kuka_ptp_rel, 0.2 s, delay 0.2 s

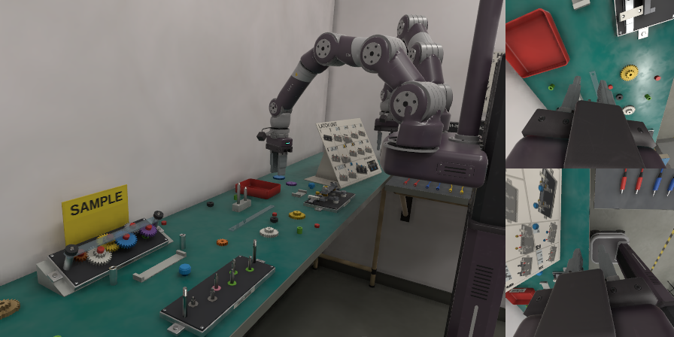R joints 56 30 6 126 -1 18 24, 238 -452 177, 0 0 -100, -98 -18 0, 31. L joints -19 43 29 68 1 41 -99, 505 29 130, -1 -1 -100, -89 46 1, 34. Torso joints 779. Base. Camera -49 1174 450, 48 -84 -24, -86 -51 4

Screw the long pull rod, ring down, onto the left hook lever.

R: PTP_REL {A1 0.04, A2 0.01, A3 0.00, A4 -0.01, A5 0.03, A6 0.00, A7 -0.07}
L: PTP_REL {A1 4.91, A2 4.22, A3 -3.08, A4 -5.01, A5 -0.11, A6 3.82, A7 3.86}
